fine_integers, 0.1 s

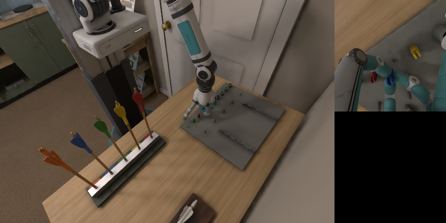R 579 130 36, 0 -1 -100, 100 -2 0, 8, tips 0 -11 131, 107 -35 134, 7 10 132, -8 10 132, -107 -35 134. Base. Camera 889 -357 718, -50 41 -76, 72 68 -11
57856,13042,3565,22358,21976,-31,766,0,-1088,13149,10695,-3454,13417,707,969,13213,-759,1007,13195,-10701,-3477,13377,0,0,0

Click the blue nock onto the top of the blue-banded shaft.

58414,9974,6865,22503,22120,-516,0,0,-596,12863,10095,-3254,13917,411,496,12860,-477,625,12867,-10101,-3277,13877,1,10,1
